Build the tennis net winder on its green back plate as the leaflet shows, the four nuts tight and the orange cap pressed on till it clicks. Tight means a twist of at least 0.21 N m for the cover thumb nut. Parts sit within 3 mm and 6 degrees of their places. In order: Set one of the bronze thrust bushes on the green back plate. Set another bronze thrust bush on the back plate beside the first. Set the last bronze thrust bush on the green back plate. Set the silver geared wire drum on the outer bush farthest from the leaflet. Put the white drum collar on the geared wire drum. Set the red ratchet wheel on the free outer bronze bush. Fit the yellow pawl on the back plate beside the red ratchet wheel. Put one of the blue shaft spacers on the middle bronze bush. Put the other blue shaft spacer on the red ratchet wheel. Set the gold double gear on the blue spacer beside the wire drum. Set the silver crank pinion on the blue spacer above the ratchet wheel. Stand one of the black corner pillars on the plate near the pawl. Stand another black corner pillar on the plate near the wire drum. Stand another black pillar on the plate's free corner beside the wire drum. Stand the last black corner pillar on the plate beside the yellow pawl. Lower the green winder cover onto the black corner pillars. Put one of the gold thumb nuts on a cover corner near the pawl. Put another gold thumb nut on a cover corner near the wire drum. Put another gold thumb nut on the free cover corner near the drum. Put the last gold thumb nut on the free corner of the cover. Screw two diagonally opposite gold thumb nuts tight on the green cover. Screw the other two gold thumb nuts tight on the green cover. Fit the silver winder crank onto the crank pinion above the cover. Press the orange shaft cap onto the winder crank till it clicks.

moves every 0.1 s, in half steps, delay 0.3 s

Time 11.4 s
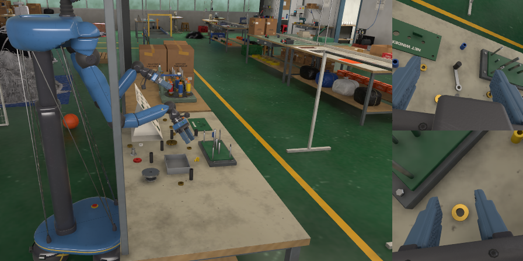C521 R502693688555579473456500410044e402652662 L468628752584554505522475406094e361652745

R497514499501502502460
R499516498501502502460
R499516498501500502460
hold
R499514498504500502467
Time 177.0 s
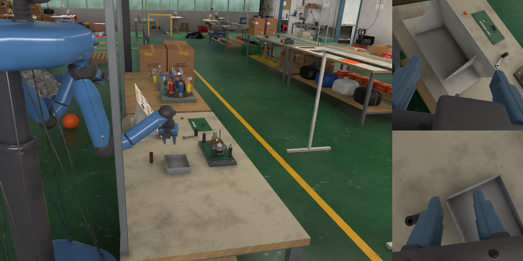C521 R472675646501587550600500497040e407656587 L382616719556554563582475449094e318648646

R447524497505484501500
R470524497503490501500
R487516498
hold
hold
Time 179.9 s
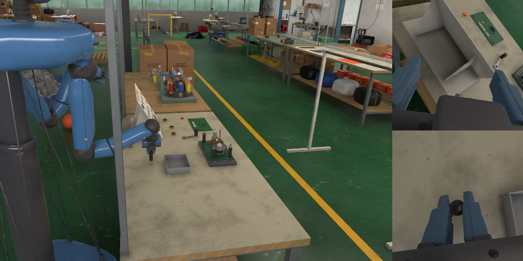C521 R450688645489584554598499522018e387657578 L382612719556554563582475449094e320646648

R415464540505472478500 L500484500
R417466541506470480500 L500494500
R417470541505470481500
R416470542504470479500
R416468542504470479500
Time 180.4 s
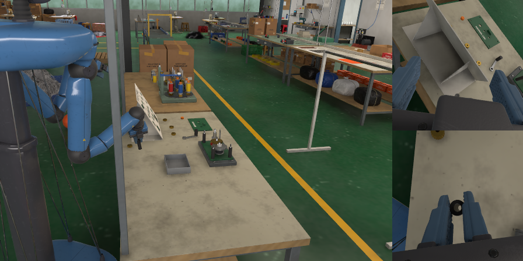C521 R430676655491584554589482543018e383656570 L382603719556554563582475449094e325642653

R416468542505472481500
R416468542504472479500
R417470541504472479500
R425472539503472482500
R435476532502476485500
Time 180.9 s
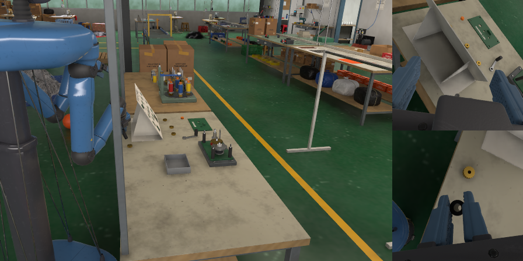C521 R407668667493584554568464564018e389656568 L382603719556554563582475449094e325642653

R452482525502484487500
R465486516500488493500
R484492508501494497500
R497498502
hold
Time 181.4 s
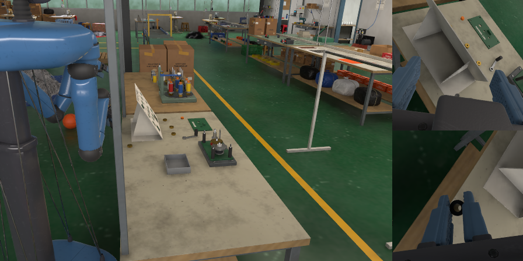C521 R388661677496584555545453576018e393657579 L382603719556554563582475449094e325642653

hold
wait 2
B499500500
B495498501
B490497503
B484495505
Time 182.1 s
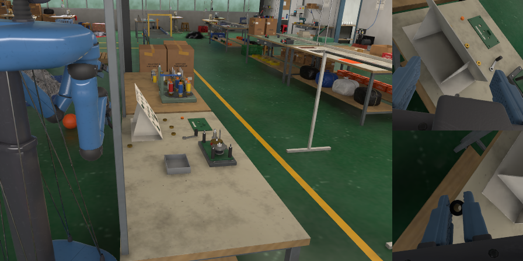C521 R386660678496584555542452577018e393657580 L382603719556554563582475449094e325642653

B479493507
B474491508
B469490509
B465489511
B461487512
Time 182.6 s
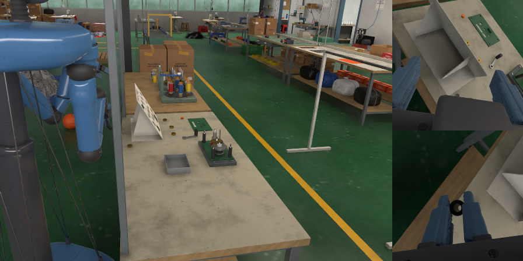C521 R384660672495584554541452578018e393657574 L380603713555554564583475450094e324642646

B456486513
B452484515
B449483516
B445481517
B442481518
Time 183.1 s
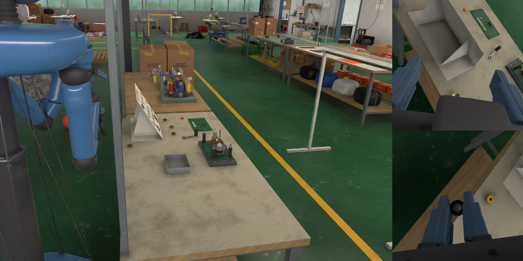C521 R380660652492584554538452579018e393657555 L374603693552554566585475454094e321642624

B439480519
B437479519
B435478520
B433478521
B432477521
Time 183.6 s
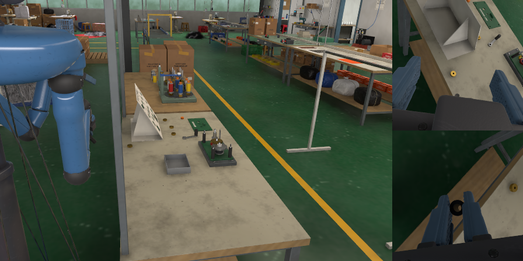C521 R376660622489584554532452582018e395657526 L367603662547554569588475460094e318642590

B432477521
B432477521
B432477521
B432477521
B433477521
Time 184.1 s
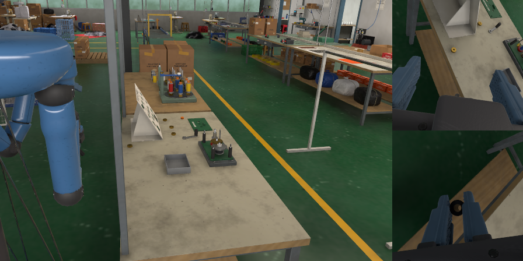C521 R373660585484584553525452584018e400657492 L361603625542554573591475467094e318642549

B434478520
B435478520
B438479519
B440480519
B443481518
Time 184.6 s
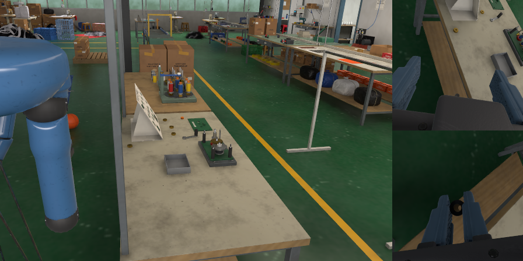C521 R373660549480584551519452586018e408657458 L358603587536554576593475474094e321642508

B446482517
B450484515
B453485514
B458486513
B462487512
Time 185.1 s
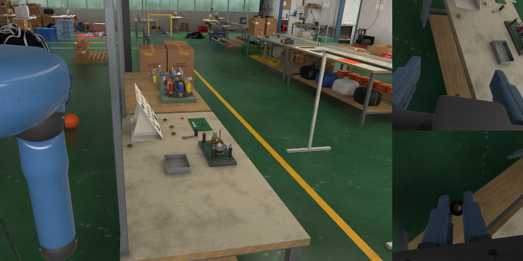C521 R376660517477583550512452587018e417657429 L358603554530554579595475481094e327642473

B467489510
B471491509
B476493508
B481494506
B487495504
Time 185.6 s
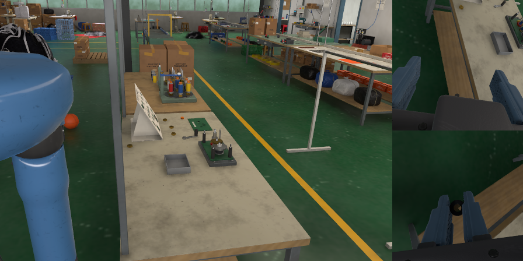C521 R379660495474583549508452587018e424657409 L360603531526554580596475486094e332642449

B492497502
B496499501
B498499501
B497497503
B495494505
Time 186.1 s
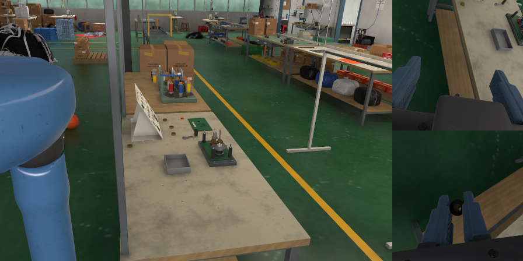C521 R381660486473583548506452587018e427657401 L361603522524554581596475488094e335642439

B492491507
B490488508
B488486510
B486484512
B483482515
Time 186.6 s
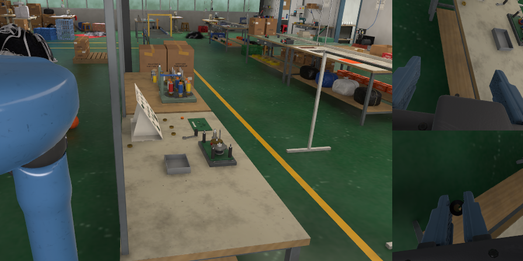C521 R381660484473584547505452588018e430657399 L360603520523554581596475489094e337642436

B482479516
B480477517
B478475519
B476473521
B475470523
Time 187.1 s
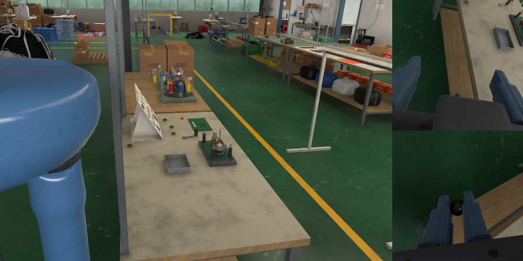C521 R386660477470584546501452588018e439657395 L364603512519554582597475494094e344642427

B474469524
B472467525
B471465526
B469464527
B468463528
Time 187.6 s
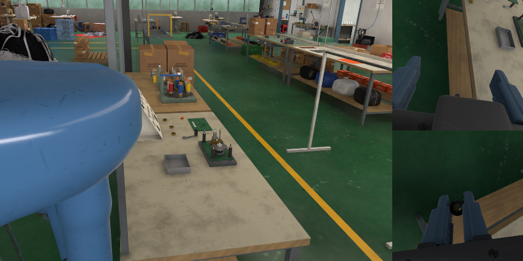C521 R395660466466584544493452587018e454657389 L370603499512554583597475502094e357642412

B467462529
B467460530
B466460530
B465459531
B465458532
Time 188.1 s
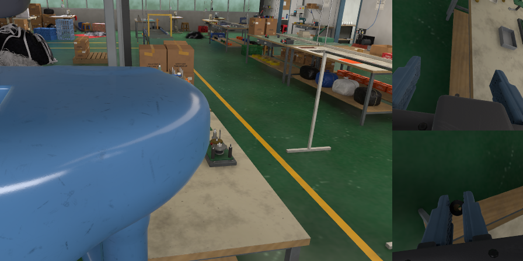C521 R408660453462584540484452586018e475657382 L379603483503554584596475512094e376642396

B465458532
B464458532
B464457532
B464457532
B464458532
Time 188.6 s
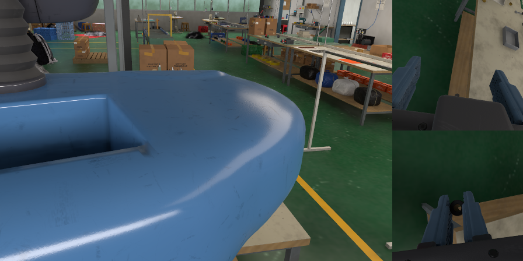C521 R423660440457584535474452584018e498657378 L391603466493554584594475524094e399642380

B465459531
B465459531
B466459531
B467460530
B468462529
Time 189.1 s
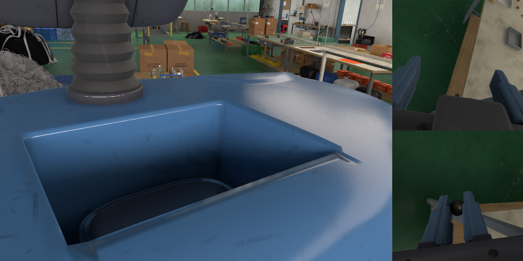C521 R441660429453583529464452580018e523657377 L406603451483554582590475535094e424642366

B468463528
B469464527
B470466526
B472467525
B473468524
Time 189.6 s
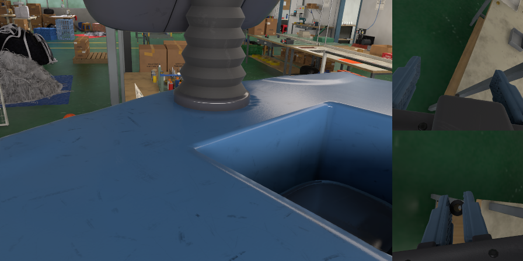C521 R459660421450584524455452575018e546657378 L422603439473554580585475545094e449642356

B475470523
B477473521
B478475519
B480477517
B482479516
